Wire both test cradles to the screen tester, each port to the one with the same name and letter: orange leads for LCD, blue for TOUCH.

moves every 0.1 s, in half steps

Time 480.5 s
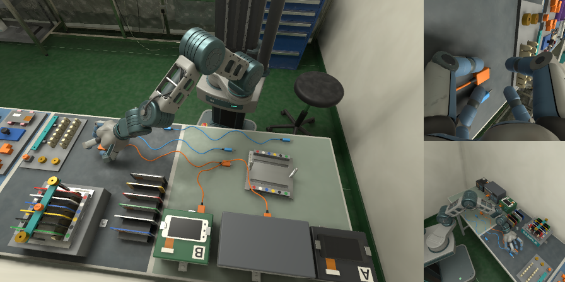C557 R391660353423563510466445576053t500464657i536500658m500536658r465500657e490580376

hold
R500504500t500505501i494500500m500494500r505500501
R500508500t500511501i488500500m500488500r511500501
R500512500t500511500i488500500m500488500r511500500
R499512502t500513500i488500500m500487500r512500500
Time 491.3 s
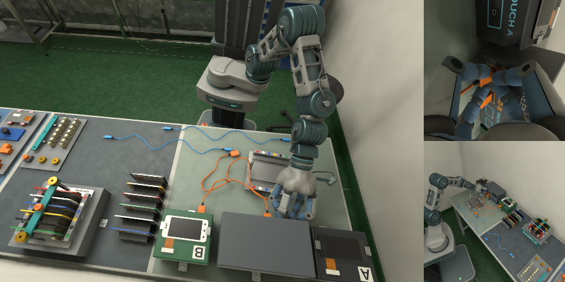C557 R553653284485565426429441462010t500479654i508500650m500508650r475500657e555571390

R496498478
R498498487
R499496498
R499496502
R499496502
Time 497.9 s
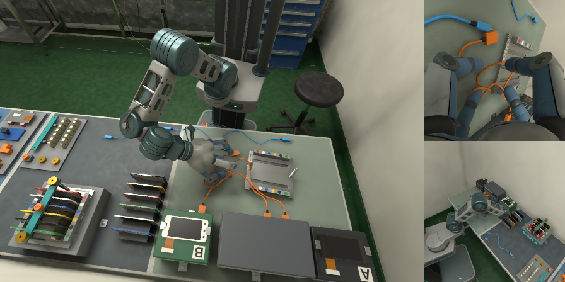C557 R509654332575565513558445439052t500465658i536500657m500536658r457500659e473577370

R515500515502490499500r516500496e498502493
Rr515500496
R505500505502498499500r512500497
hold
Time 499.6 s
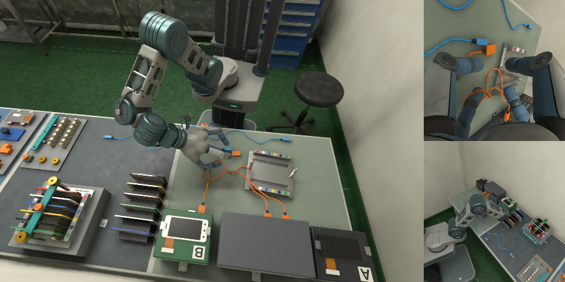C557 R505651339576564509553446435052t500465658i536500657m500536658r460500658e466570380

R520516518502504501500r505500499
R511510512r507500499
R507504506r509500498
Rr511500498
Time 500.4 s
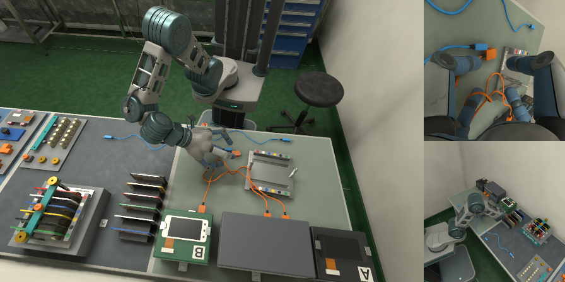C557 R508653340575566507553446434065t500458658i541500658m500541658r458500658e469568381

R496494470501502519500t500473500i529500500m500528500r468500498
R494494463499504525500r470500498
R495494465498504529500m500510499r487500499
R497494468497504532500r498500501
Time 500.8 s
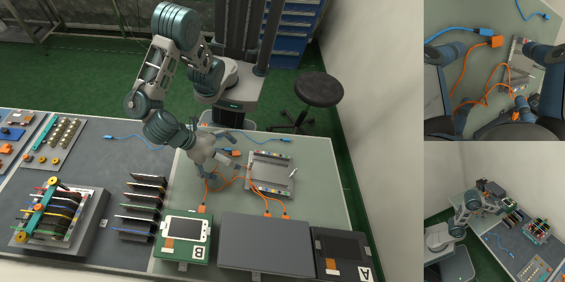C557 R506652333563577505560456433117t500431658i568500658m500568658r427500656e475566382

R499496475498506535500r503500501
R505496483499506533500
R506496493498504530500
R507494498498504530500
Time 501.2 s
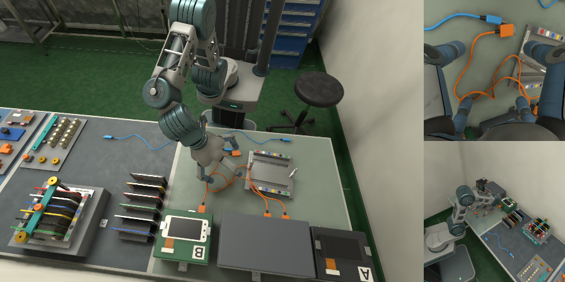C557 R506652329543590502566470431120t500431658i569500658m500569657r430500657e486562387

R506490502499506527500
R507484504500504523500
R503478505499504516500
R501470502499504510500
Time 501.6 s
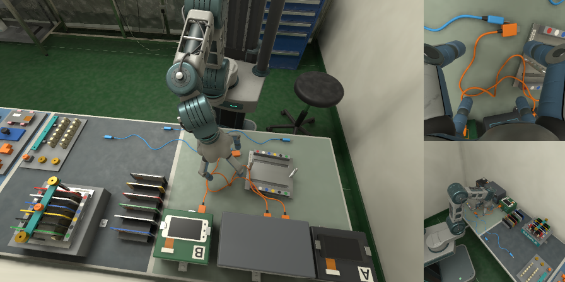C557 R507649330528596500568480429120t500431658i569500658m500569657r430500657e494559394

R495464503
R493462504
R490464506
R493468504
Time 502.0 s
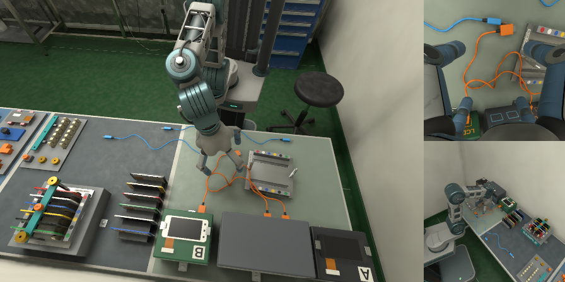C557 R505641330526597500567481429120t500431658i569500658m500569657r430500657e494558397

R495482503
hold
R500500500
hold
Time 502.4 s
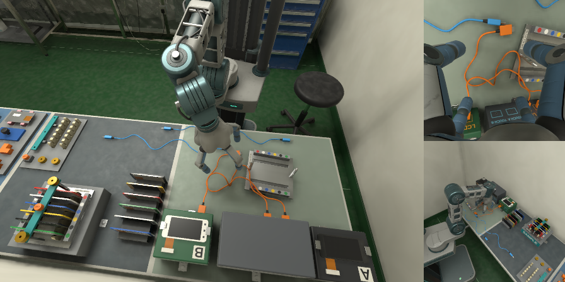C557 R505638331526596500567481429120t500431658i569500658m500569657r430500657e494558397

R499500502t500505500i494500500m500494500r507500500
R502502509500500492500t500511500i488500500m500488500r513500500
R503504518501498482500t500511500m500488500r513500500
R502508523501496475500t500511500i488500500m500488500r512500500
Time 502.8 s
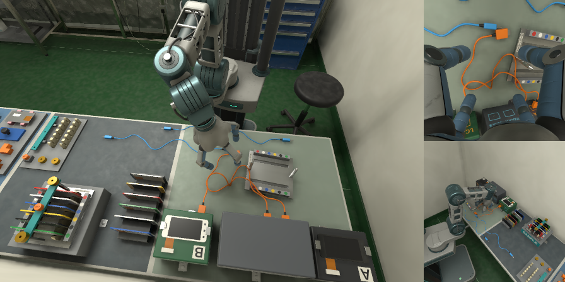C557 R506639334536593501566475429097t500442658i558500658m500558657r443500657e491558397

R503510526500496471500t500512500i488500500m500488500r512500500
R505514526500496469500t500512500i488500500m500488500r512500500
R503518526501496467500t500512500i488500500m500488500r512500500
R502522521501494467500t500513500i488500500m500488500r512500500
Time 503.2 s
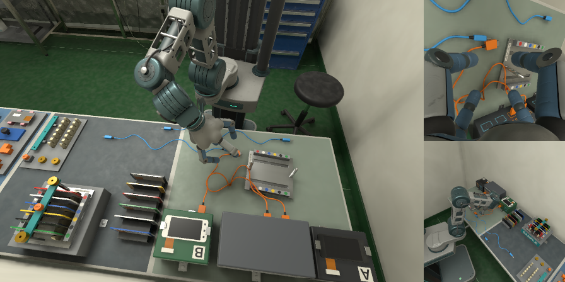C557 R507642339554584502562462431072t500455658i546500658m500546657r454500657e484559395

R501524517501494467500t500508500i488500500m500488500r512500500
R502528513500496469500t500506500i494500500m500495500r505500500
R501530511502496470500t500503500i495500500m500495500r505500500
R500534506503496474500t500508497i491500497m500491497r508500497
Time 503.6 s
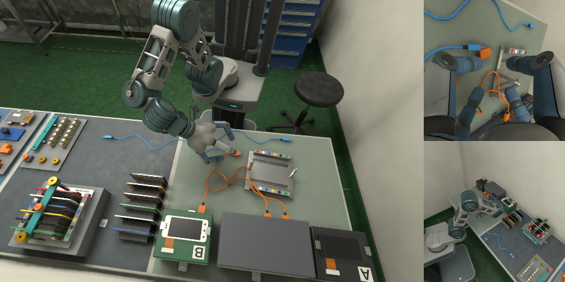C557 R508648342572569505554450433055t500463658i537500658m500537657r463500657e474564388

R500536500502498480500t500502500i498500500m500499500r501500500
R500528500m500500501r500500501
R500518500t500497501m500502501r498500501
R500510500
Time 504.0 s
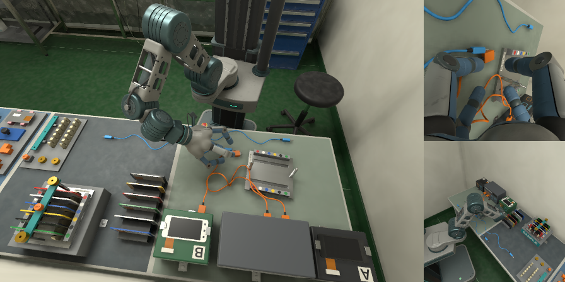C557 R508653341576564506551446433052t500465658i535500658m500536657r464500657e468568383

hold
hold
hold
hold
R506512502
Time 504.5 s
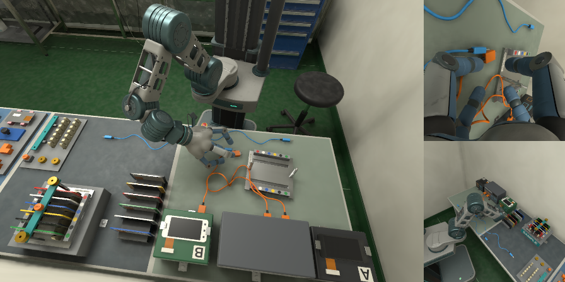C557 R508653341576565506551446433052t500464657i535500658m500535657r465500657e468568382

R510524501501498498500
R513526499
R510524501
R515514504
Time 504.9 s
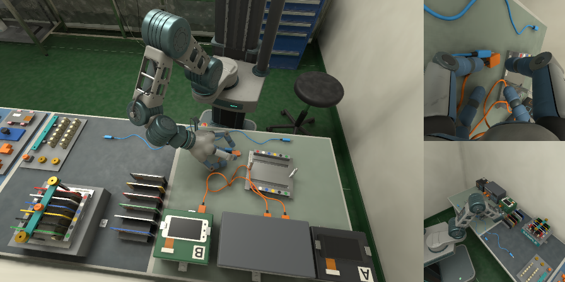C557 R511659342577564507551446433052t500464657i535500658m500535657r465500657e468570380

R519506505
R520502510
R518502518
R514500523
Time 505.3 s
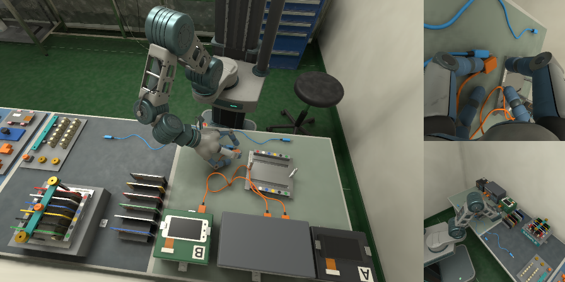C557 R515659345577564507551446433052t500464657i535500658m500535657r465500657e470568381

R512500524
R509500519
R507498510
R513498499
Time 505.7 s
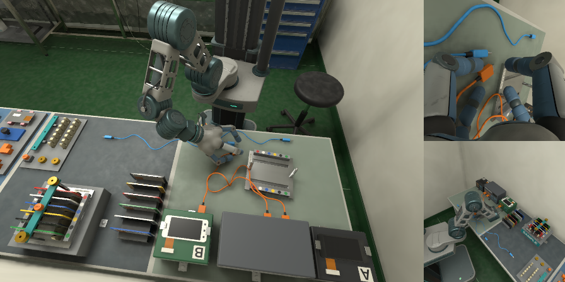C557 R517659348577564507551446433052t500464657i535500658m500535657r465500657e472566383

R517500492
R515502492
R510504494
hold
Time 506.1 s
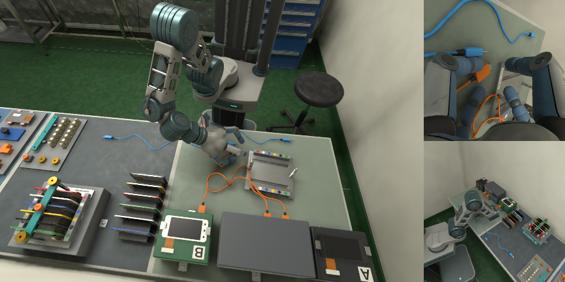C557 R519660346577564507551446433052t500465657i535500658m500535657r465500657e473567382

hold
hold
R501500502498492499500r499500501
R500498506498484499500
R500498506500482500500
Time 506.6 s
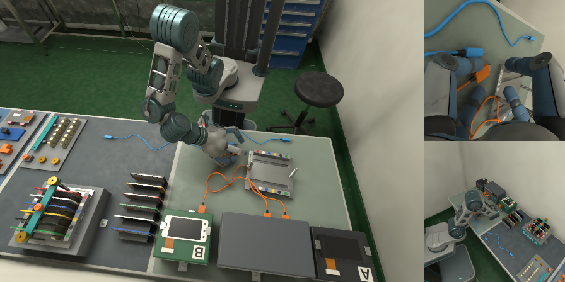C557 R520659347576564511555446436052t500464657i535500658m500535657r464500657e473567381

R500500506500484500500
hold
R499502502
hold
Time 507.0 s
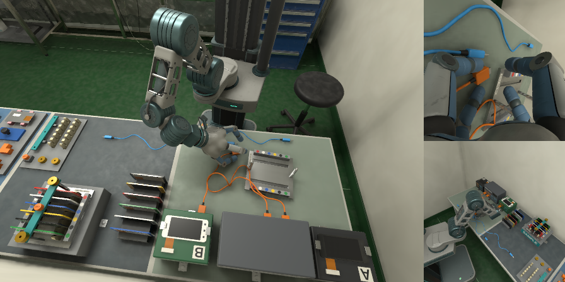C557 R519659348575564516559445441052t500464657i535500658m500535657r464500658e473568379

R502502501
hold
hold
R500504500t500511500i488500500m500489500r512500500
R500508500
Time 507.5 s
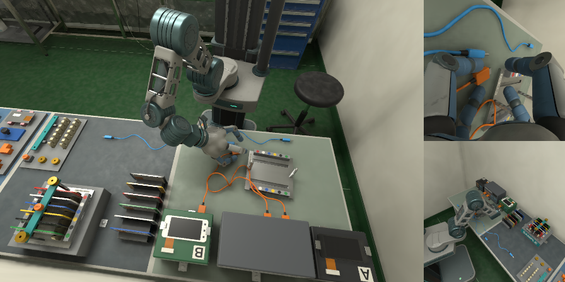C557 R519660348575564516559446440049t500466657i534500658m500534657r466500658e473568379

R502510501t500512500i487500500m500488500r513500500
R502508501t500509500i487500500m500488500r510500500
R500506500t500504498i494500497m500495498r507500497
R502506501t500512493i484500490m500484491r520500489
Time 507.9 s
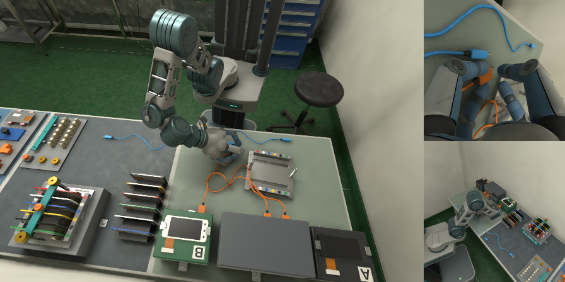C557 R519661348575564516559445441026t500475659i519500658m500520657r475500659e473569378

R502502501t500521488i475500482m500476483r532500480
R502494501t500523487i475500482m500475482r535500478
R502480501t500522488i483500488m500483488r534500479
R500468500t500516492i491500495m500491495r527500485
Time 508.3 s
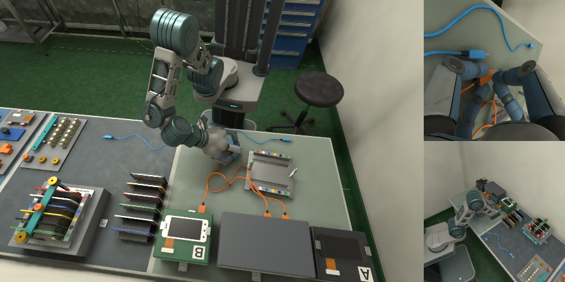C557 R520659348575564516559446440015t500476656i508500650m500510650r476500657e474568379

R500466500t500510496i499500500m500499500r518500491
R499468502t500508497i502500501m500501501r516500492
R500480500
hold
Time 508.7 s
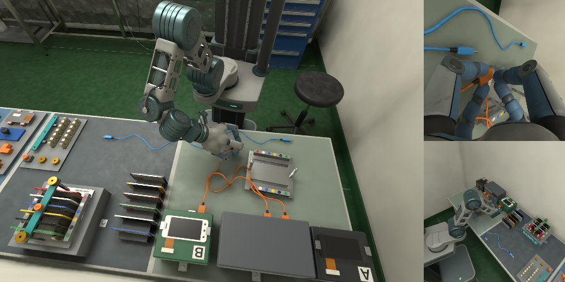C557 R520653348575564516559446440018t500475657i511500651m500512652r476500657e475566382

hold
hold
R496482491500506500500
R494462477500514500500
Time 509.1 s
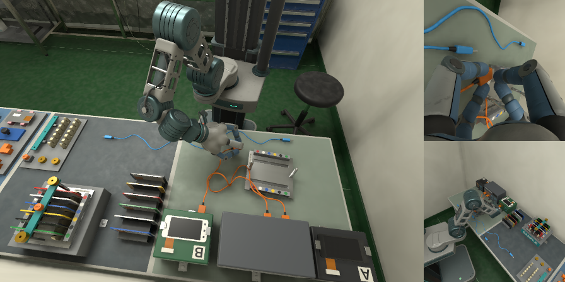C557 R519652347575564515558446439018t500475657i511500651m500512652r476500657e475566383

R493452465500524500500
R496452455500530500500t500511495i497500498m500497498r518500491
R503458447500536500500
R513464441500540500500
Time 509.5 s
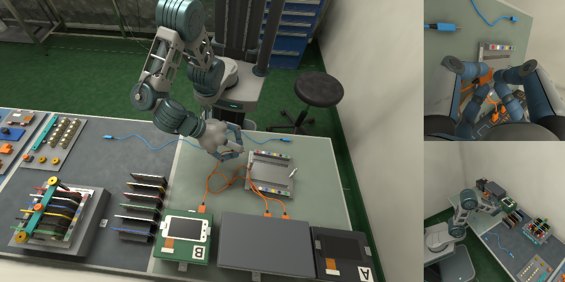C557 R519642338576565499545446428018t500475657i511500651m500512651r476500657e477563388

R522472436500540500500t500513494i494500497m500494496r521500489
R531478436498540499500t500515493i491500495m500491495r525500487
R538482438498540499500t500517492i488500493m500488493r528500484
R547486445498540499500t500519490i486500491m500486491r531500482
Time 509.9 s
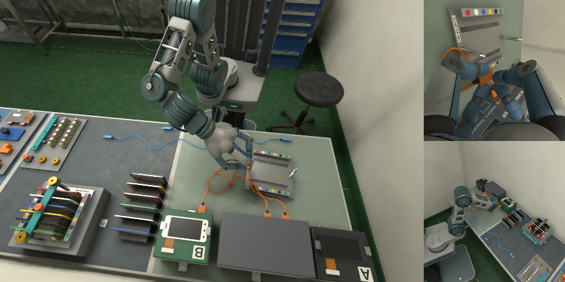C557 R525637324573565477522446419016t500476656i509500650m500510651r476500657e486560392

R556490449500540500500t500521489i484500489m500484489r534500479
R563494455500542500500
R569498463499542502500
R571502470499540502500
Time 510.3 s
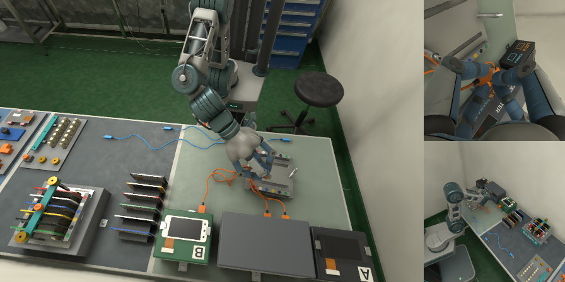C557 R538635313563565457497447416015t500476656i508500650m500510650r476500657e499558398

R574504475499540502500e584496542
R574504480499540502500
R578506481499540502500
R576508480499542502500
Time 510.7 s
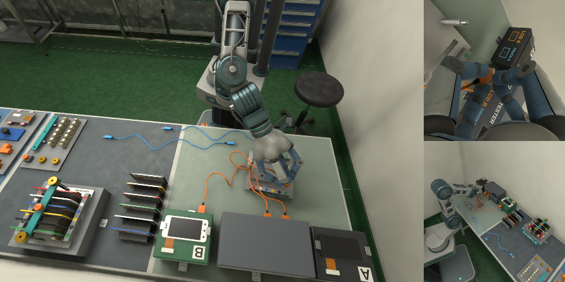C557 R553636308548565441473446420015t500476656i508500650m500510650r476500657e516557406

R576510482499542502500
R579510485499540502500
R577512484499540502500
R578514483499542502500
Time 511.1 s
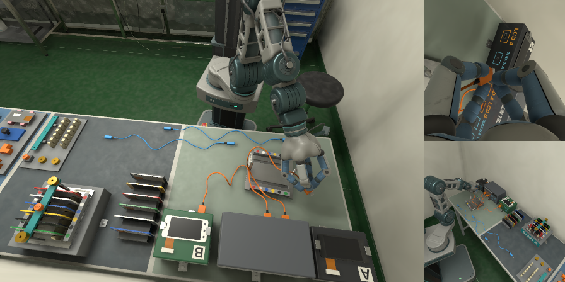C557 R569638303528565430451447431015t500476656i508500650m500510650r476500657e532557408

R577516484499542502500
R577518484499542502500
R576522482499540502500
R573524477499540502500
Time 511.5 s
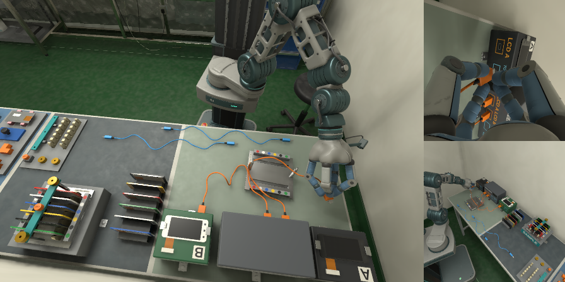C557 R584642299506565425433447448015t500476656i508500650m500510650r476500657e553561402

R558526471499534502500
R542524468499526502500
R519520468499516502500t500518491i488500492m500487491r531500481
R508514473t500516493i491500494m500490494r528500484
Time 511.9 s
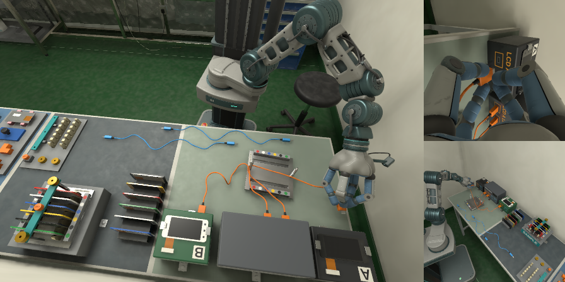C557 R593646293491565425425446462015t500476656i508500650m500510650r476500657e568570394

R500508485500502500500t500510496i499500499m500498499r520500490
Rt500509496i500500501m500499499r518500491
Rt500512495i496500498m500496498r522500489
Rt500515493i492500495m500492495r525500487
